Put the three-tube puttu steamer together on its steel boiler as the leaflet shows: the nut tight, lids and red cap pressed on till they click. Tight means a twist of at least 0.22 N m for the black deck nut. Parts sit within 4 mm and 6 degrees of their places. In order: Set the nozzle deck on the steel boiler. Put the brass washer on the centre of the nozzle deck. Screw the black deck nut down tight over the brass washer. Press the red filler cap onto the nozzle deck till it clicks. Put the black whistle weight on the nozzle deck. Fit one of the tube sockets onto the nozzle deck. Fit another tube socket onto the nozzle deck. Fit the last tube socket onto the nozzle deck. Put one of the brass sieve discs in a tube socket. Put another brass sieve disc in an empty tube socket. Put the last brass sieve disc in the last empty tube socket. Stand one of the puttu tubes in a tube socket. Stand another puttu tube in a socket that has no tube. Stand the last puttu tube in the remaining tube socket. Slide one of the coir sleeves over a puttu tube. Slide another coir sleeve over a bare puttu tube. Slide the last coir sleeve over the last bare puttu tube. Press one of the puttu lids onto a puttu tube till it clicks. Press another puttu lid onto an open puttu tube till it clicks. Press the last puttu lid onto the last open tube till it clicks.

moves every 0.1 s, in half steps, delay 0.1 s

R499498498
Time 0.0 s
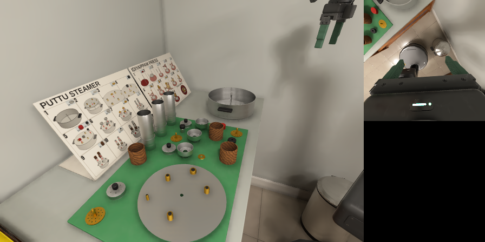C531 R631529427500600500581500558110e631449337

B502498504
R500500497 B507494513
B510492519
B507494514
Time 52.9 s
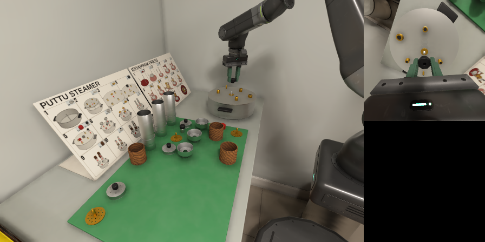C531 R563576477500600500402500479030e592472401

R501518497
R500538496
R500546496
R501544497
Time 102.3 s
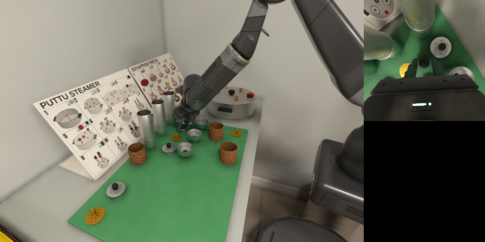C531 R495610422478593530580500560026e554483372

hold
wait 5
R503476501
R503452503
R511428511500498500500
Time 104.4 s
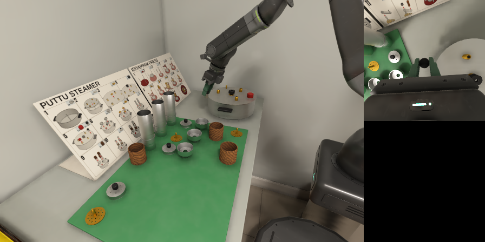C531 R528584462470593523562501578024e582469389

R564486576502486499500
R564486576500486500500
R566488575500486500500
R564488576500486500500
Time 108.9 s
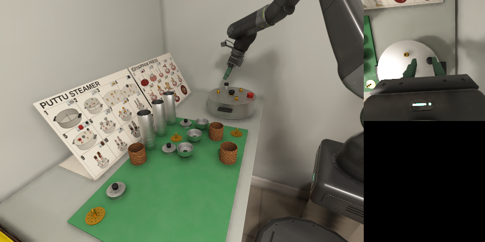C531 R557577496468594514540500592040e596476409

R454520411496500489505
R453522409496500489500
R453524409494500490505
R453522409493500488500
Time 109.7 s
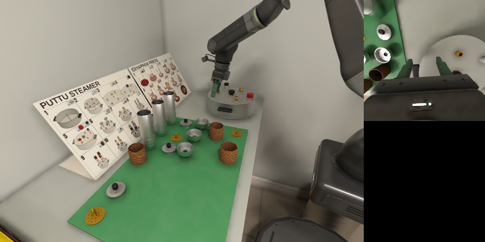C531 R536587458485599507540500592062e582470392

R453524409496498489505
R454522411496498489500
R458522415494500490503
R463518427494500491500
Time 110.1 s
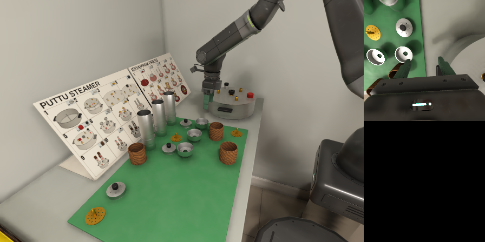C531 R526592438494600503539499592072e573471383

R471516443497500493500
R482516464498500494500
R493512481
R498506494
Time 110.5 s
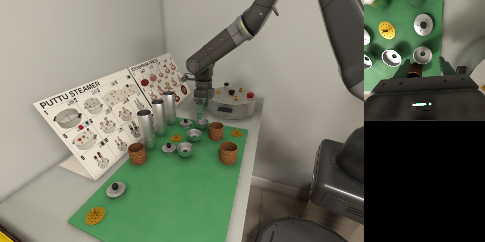C531 R519596425500600501539499592075e567473378

R501500497
R502498499
hold
hold
hold
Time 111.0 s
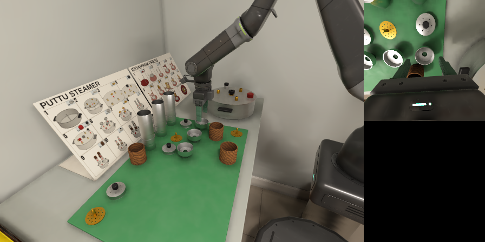C531 R518597425500600500539500592075e566474378

R503498501
hold
R503498501
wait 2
R500514500
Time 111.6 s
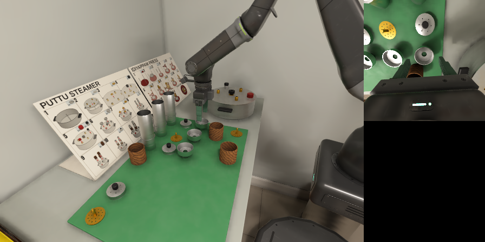C531 R519597425500600500539500592075e567474378

R500530500
R500540500
R502542499
R502534499
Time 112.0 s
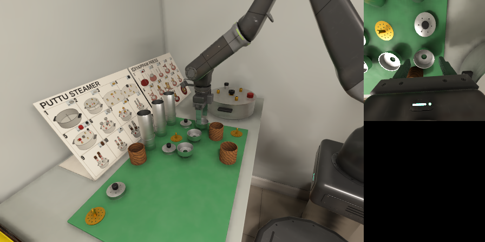C531 R518603425500600500539500592075e564477380

R502524499
R502510499
hold
hold
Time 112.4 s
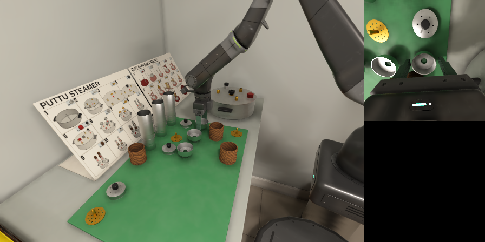C531 R518608425500600500539500592075e561480382

R502498499500500500460
R502500499500500500460
R502500499500500500460
hold
R502498499500500500460
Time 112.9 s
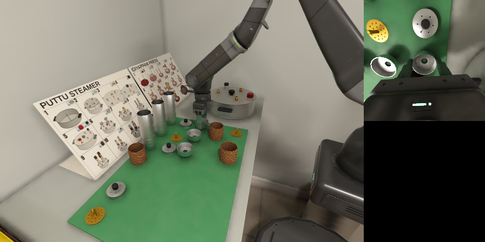C531 R518608425500600500539500592059e561480382

R502498499500500500490
R502498499500500500490
R502498499500500500490
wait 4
R502476499
R502452499
R506426504
R513410512
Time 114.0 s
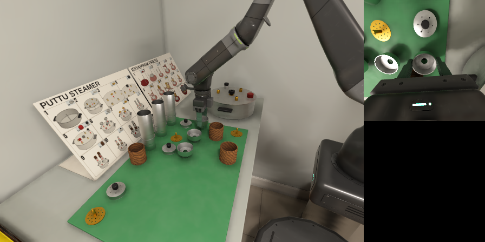C531 R518604425500600500539500592059e563477380

R528410528
R543422543
R556444555
R564464565
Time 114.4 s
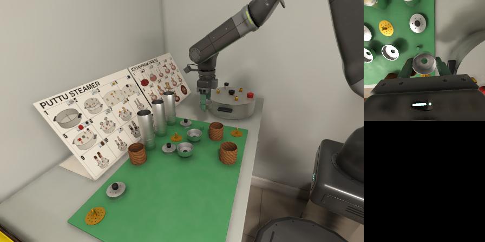C531 R524585431500600500539500592059e574469379

R569480572
R572488573
R571492571
R571492571
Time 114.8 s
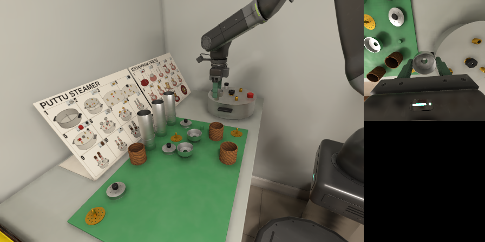C531 R537580445500600500539500592059e582467385

R571492571
R571492571
R571492571
R569492572
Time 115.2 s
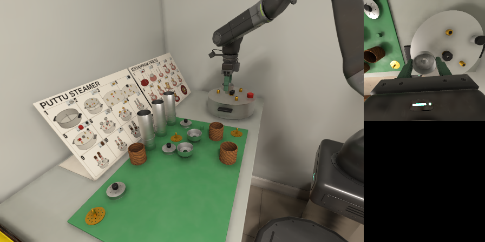C531 R555579463500600500539500592059e588468394

R571492571
R568490570
R560492560
R549494549
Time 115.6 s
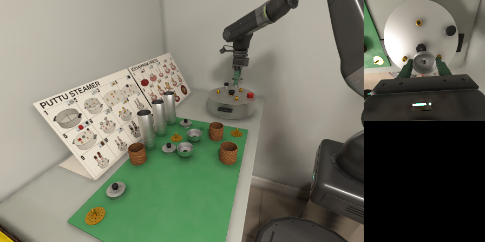C531 R570577479500600500539500592059e595472403

R534500532
R520506518
R509504507
hold
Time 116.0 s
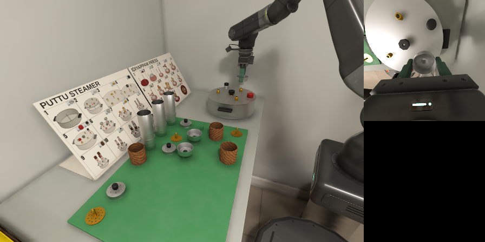C531 R578578488500600500539500592059e597475408

hold
hold
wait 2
R498496494
hold
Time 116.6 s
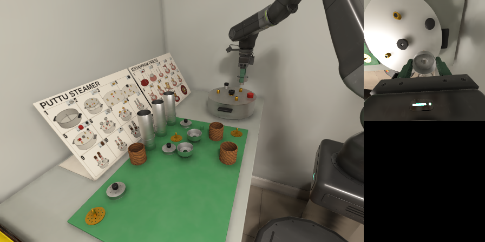C531 R578578488500600500539500592059e598475409

hold
hold
R501510497
R501524497
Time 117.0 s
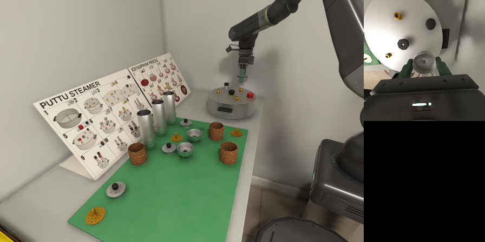C531 R578578488500600500539500592059e597475408

R501526497
R501520497
R501518497
R501518497
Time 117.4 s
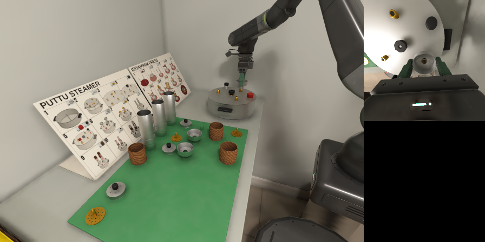C531 R578584488500600500539500592059e597477410

R499518498
R499514498
R501506497
hold
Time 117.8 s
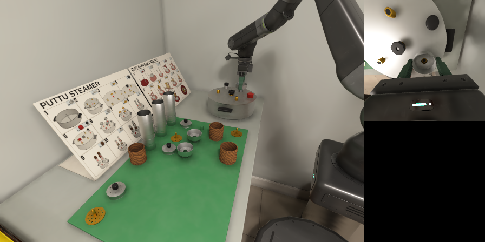C531 R578588488500600500539500592059e596479412

hold
hold
R499500496500500500515
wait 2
R501498497
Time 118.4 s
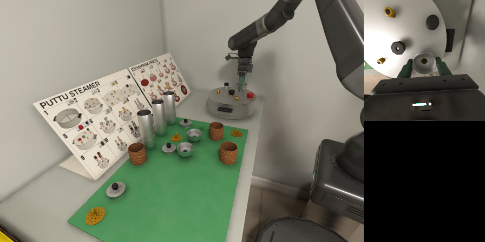C531 R578588488500600500539500592069e596479412

R501486497
R501464497
R498446494
R494438490
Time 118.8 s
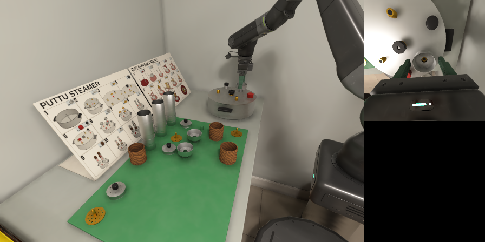C531 R578587488500600500539500592074e596477411

R482448477
R469472459
R455494440
R444510428
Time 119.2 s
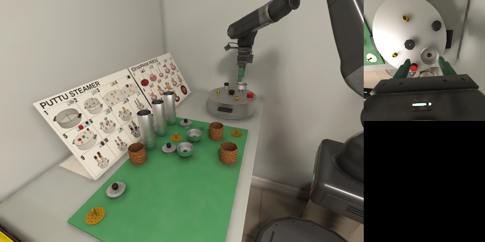C531 R574575483500600500539500592074e597472404

R436516420
R436518418
R438520419
R438520419
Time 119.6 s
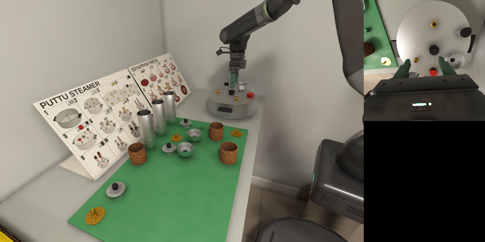C531 R561578466500600500539500592074e591468395

R436518420
R436518420
R438520419
R438520419
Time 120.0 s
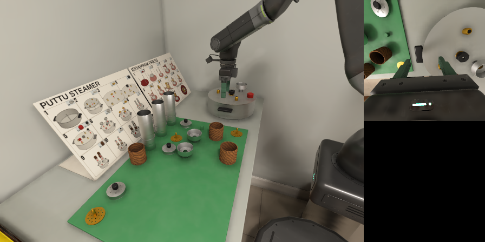C531 R548582451501600500539499592074e584467387

R436518420
R436518420
R438520419
R438520419
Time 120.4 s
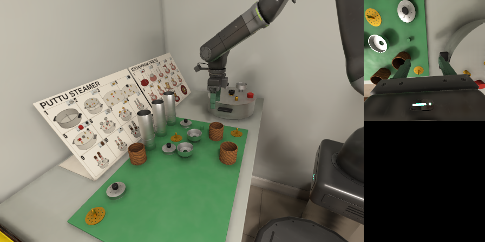C531 R532588431501600500539499592074e577467379

R437520422
R437518422
R443518426
R450516434
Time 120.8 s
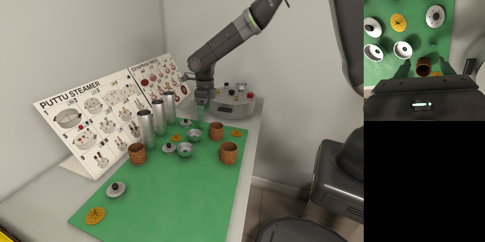C531 R518592414501600500539499592074e569469371

R461514451
R475514469
R490512485
R498504494
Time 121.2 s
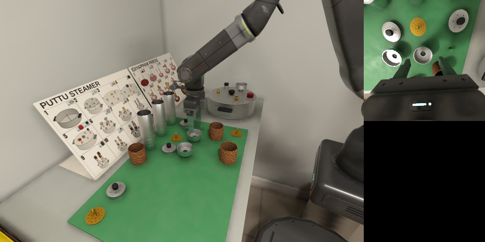C531 R509596402501600500539499592074e563472366

hold
hold
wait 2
R504500500
R505500502
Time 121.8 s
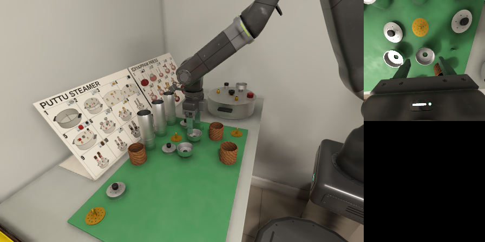C531 R508597402500600500539500592074e563472365

hold
hold
hold
R503512501
R503528501
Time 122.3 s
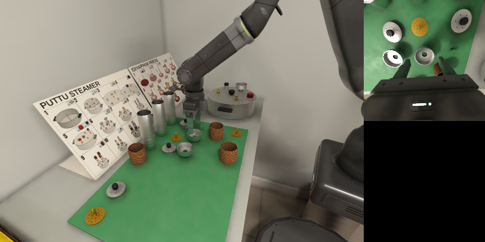C531 R509597402500600500539500592074e563472366

R503540501
R503544501
R502534499
R502522499
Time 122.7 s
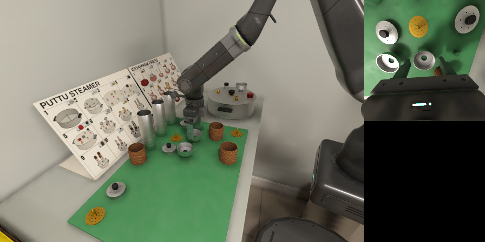C531 R509604402500600500539500592074e558477367

R502510499
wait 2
R502498499500500500460
R502498499500500500460
R500498500500500500460
